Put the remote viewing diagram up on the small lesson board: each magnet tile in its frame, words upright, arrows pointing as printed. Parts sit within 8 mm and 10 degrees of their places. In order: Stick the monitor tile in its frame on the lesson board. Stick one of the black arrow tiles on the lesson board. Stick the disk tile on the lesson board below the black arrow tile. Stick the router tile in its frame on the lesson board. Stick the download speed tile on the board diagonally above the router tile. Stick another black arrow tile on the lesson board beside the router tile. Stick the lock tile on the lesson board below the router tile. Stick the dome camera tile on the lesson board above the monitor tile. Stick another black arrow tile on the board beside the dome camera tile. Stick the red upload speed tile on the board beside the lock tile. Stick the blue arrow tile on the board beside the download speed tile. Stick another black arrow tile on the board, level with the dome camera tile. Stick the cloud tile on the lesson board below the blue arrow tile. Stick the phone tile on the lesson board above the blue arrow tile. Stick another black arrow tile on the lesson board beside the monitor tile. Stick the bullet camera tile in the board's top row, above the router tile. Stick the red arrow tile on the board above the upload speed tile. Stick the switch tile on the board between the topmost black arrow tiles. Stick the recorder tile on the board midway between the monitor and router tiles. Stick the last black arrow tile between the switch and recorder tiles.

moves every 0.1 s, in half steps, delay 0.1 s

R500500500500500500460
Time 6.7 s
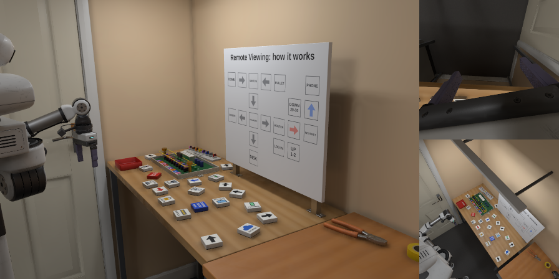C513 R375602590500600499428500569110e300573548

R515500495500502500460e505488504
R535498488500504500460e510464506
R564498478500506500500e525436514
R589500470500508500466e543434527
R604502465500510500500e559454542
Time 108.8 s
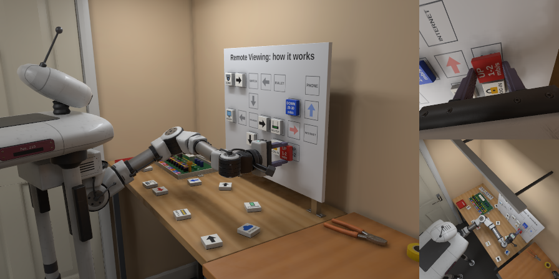C513 R564580536584501555501600498049e466577581

R490500494
hold
R500500500
hold
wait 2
R501500498502494501500
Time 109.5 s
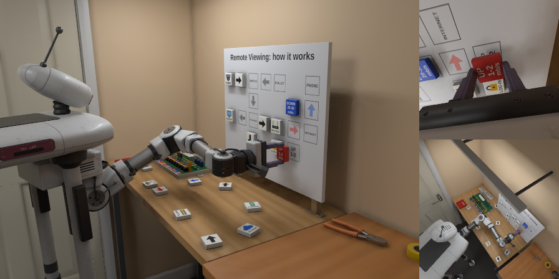C513 R561580535587501550501600497049e464576583

R502500494504490501500
R505502491506488502500
R507502494505488504500
R516500504
R523498513
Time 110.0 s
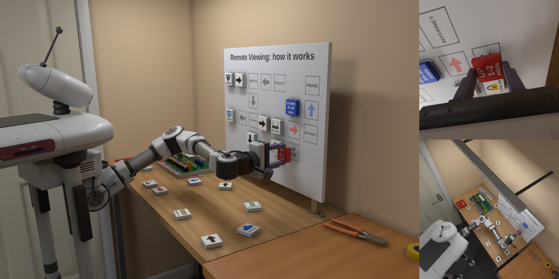C513 R561581534583500556499600500049e467576578

R519500512
hold
hold
hold
R504496501
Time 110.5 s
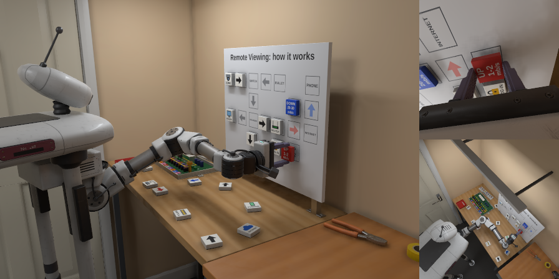C513 R565581535582501558498600501049e468577577

R507492503500500500510
R507494505501500498509
R505498504
R504500501500500500500
hold
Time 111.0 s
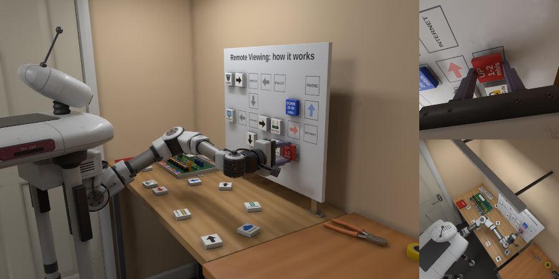C513 R566580536582500558499600501049e468577577

hold
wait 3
R506498507
R511498511
R512500509
R507500503
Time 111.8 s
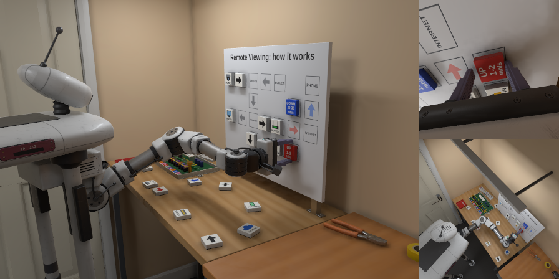C513 R568579537582500558499600501058e468577577

R506500502
R505500504
R503504503
R502508501
hold
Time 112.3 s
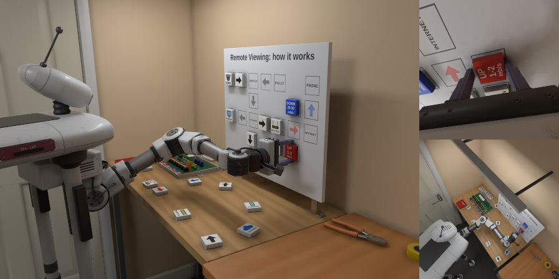C513 R569580538582500558499600501058e468577577

hold
hold
hold
R482500491496500509510
R461502485491502518500
R437510502485504527500
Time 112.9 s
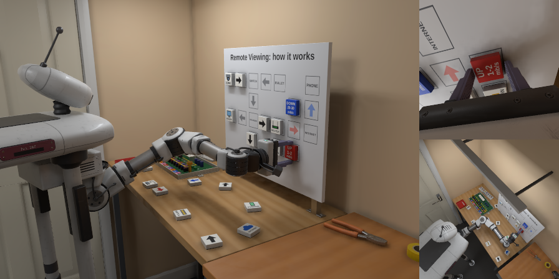C513 R568581537582503558496600500058e468577577

R423522528481504531500
R417528547483504534500
R422532553483504534500e455510577
R424532559483504534500e455520577
R423534560481504533500
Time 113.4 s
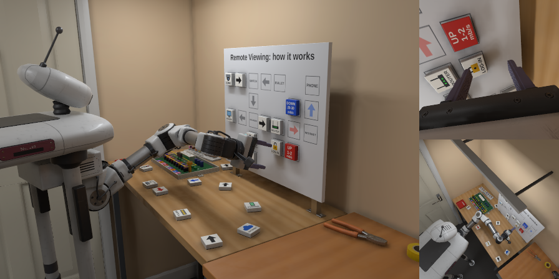C513 R547587546578536551467593485068e459576592

R423532560481504533500
R423532560482504536500
R424532563482504536500
R424530563482504536500e437516557
R424532563482504536500e430508553
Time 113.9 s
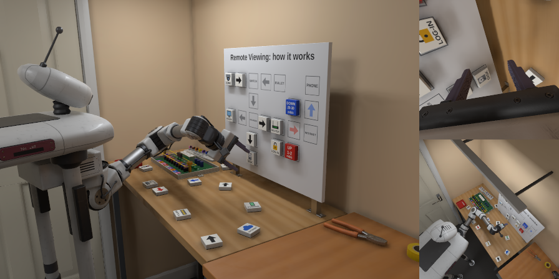C513 R527595562564566539440575473068e445582610

R422532562482504536500e430510548
R422532562481504533500e423504543
R425532561481504533500e423504539
R425532561482504536500e419496531
R425534561482504536500e423500526
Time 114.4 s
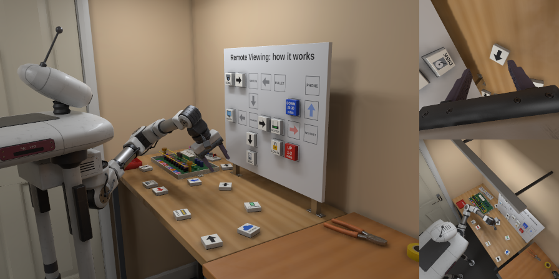C513 R507603578542588524419548466068e426584623

R425534561483504534500e421496521
R426536559483504534500e428504519
R426540557482504536500e431496512
R432544555481504533500e444506511
R447542542485502528500e464514510
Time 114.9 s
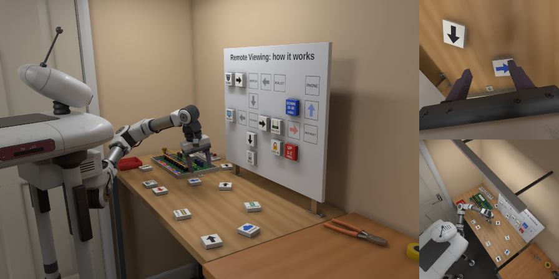C513 R489612592516598509408518464068e406584629

R467540526490502522500e481510505
R482524512495502513500e489498500
R494508504
R500500500499500502500
hold
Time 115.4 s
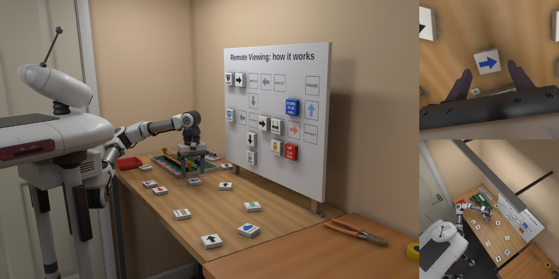C513 R481619598500600500406500465068e400585630

hold
R502522501501500498500
R505544504501502498500
R505546504
R502534501501500498473
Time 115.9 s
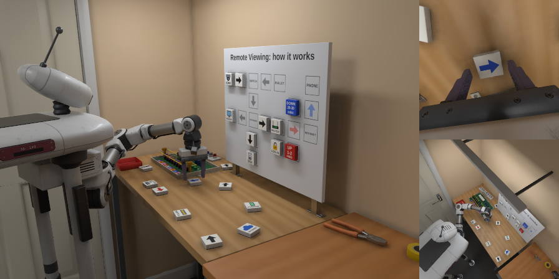C513 R481624599500600500406500466068e400588631

R500520500
hold
hold
hold
hold
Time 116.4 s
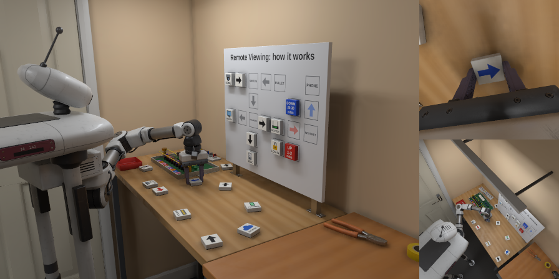C513 R481629599501600500406501466050e400590632

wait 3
R501486498501492496500
R502470494503482493500
R513456483504474489500
R527454474506468485500
R534458468506464485500
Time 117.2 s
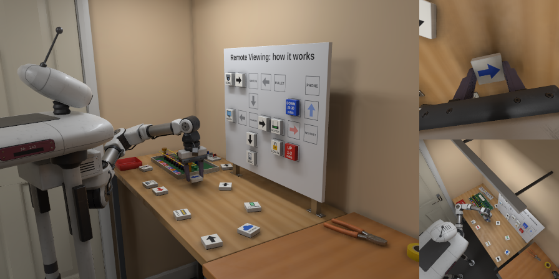C513 R483623597505600502411506455049e399586630

R534464468505464482500
R531466469503466482500
R531468469503466482500e523482490
R532468467501466481500e534498494
R532470467501466481500e533494491
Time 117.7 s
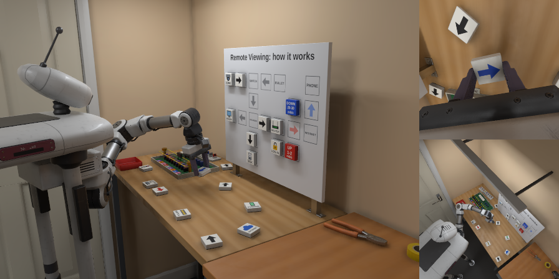C513 R490614590517598510429519432049e404577626

R532468467499466480500e536496490
R534466468499466480500e537494488
R534470468497468480500e531486486
R532468467497468480500e534488485
R532468467496468477500e539498487
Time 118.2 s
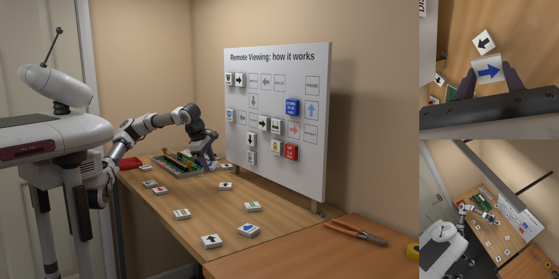C513 R500605580531594517461529413049e413575623

R534470466494468476500e534490483
R533468465494468476500e533486481
R532468467494468476500e543498482
R532470467492470477500e541498482
R534470468492470477500e531482475
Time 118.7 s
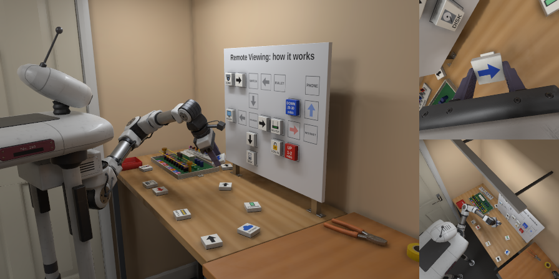C513 R508596572543587524494530405049e423573619

R532468467492470476500e532482474
R534468468490472475500e543500478
R534470466489472474500e543502478
R533470465489472474500e532488472
R533468465489474474500e532490472
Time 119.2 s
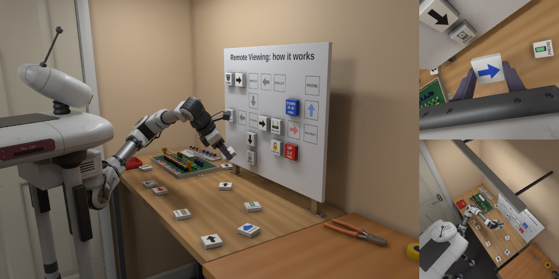C513 R518588563554579530526519405049e433571613

R534468468489474474500e545506472
R534470468487474472500e543504472
R533470465487476472500e531492469
R533468465486478471500e526486467
R534468468485478473500
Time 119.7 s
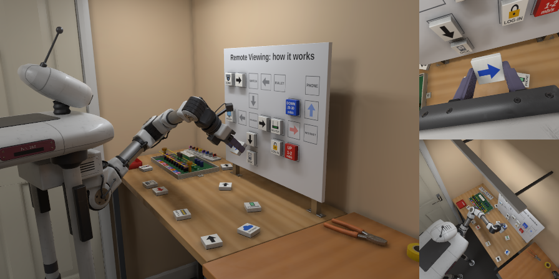C513 R526580554564568536550499413049e443570605

R534468468485478473500e530494467
R534468468484478470500e543512465
R534470466484480470500e543514465
R534470466483482472500
R532468467482482469500
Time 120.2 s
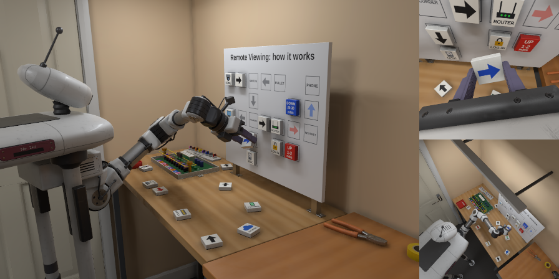C513 R535572545572556541563472427049e452570595

R532468467482482469500
R534470468482484469500
R534468466482484469500
R534468468480486469500
R534468468480486469500
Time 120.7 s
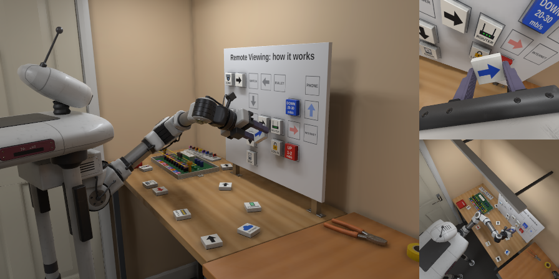C513 R544564536579543545562444445049e458568585

R536470469480488469500
R536468467480488469500
R536468469480490469500
R534468468480492469500
R536470469478492468500
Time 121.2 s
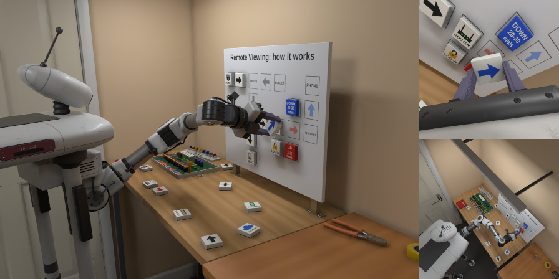C513 R554555528583528548548420464049e464568575

R537470469478492468500
R537470469478494468500
R539470472478496468500
R540472475478496468500
R540474479480496469500
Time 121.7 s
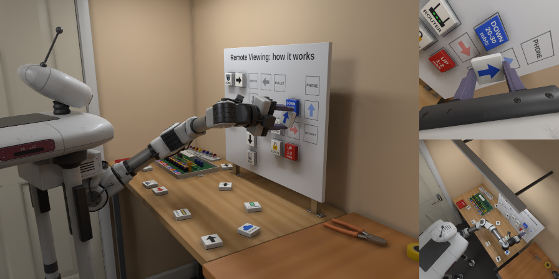C513 R564547520586514549524404485049e469570563

R537480487482498474500
R531486497485500479500
R529492507492500486500
R529498513498500495500
R519500512
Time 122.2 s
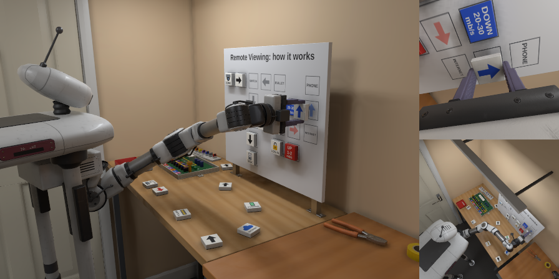C513 R573542517587502549503400500049e472574556

R507500505
hold
hold
hold
R504496501501498498510
R507492503503498499509
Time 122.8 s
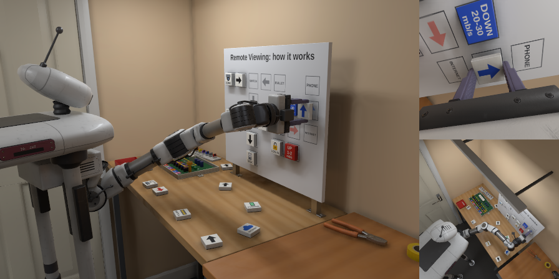C513 R576543519587502549502400500049e472574556

R513494505
R514496508
R512500507
R509500505
R506500502
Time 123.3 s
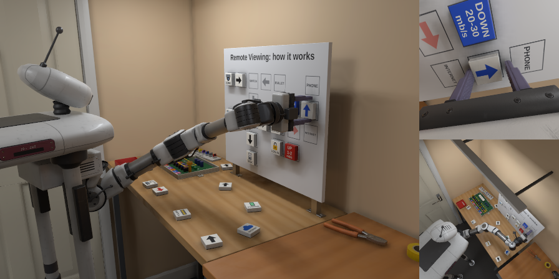C513 R578541520587501550502400499058e472574554

R504500501
R504504501
R502508501
hold
hold
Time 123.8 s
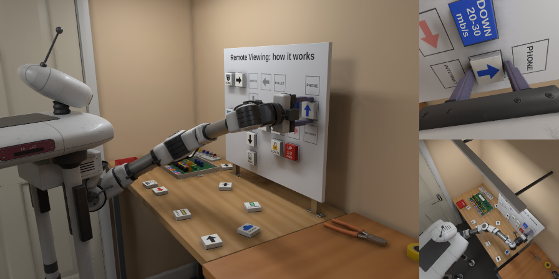C513 R579543520587501550502400499058e473575554

hold
R480502490497502507510
R458506482495506518500
R433518485494510528500
R418536501493512536500
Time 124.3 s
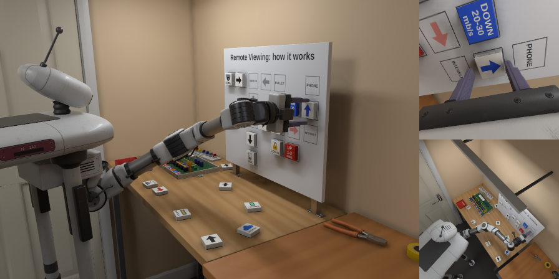C513 R575543519587507548508400500058e472574555

R418554524492512538500
R423564543491512539500
R432570555491510539500
R438572562491510539500
R443572564491512539500
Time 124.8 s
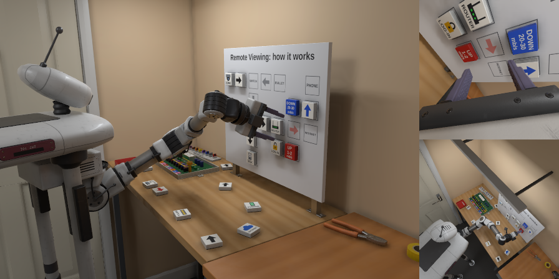C513 R553558527583541536543410505068e468576574

R446572569491512539500
R446572569491512539500
R447572570491512539500e461520573
R449572570491512539500e441494576
R451570571491510539500e431484572
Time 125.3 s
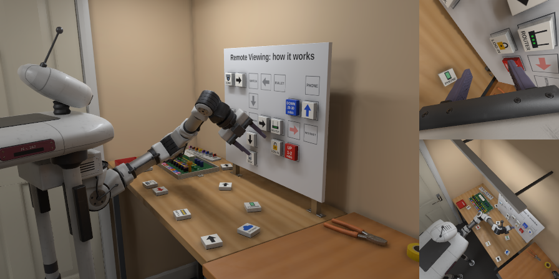C513 R540575543569568525569428504068e462584594

R451570571491510539500e434492565
R453570572491512539500e444506558
R454570570492512538500e448510551
R454572570492512538500e453512544
R456572569492512538500e455512538
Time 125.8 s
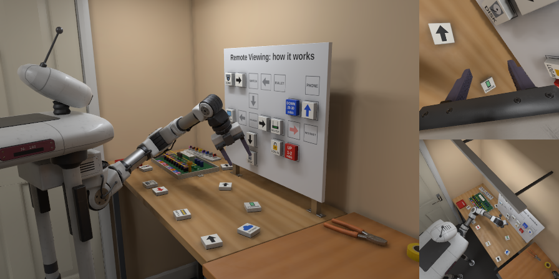C513 R526596564541590512591459500068e446584611

R458572570491512539500e460510532
R459572568491510539500e462504526
R461572562492510538500e469504520
R469566548492510531500e478502513
R480552531495508524500e488496504
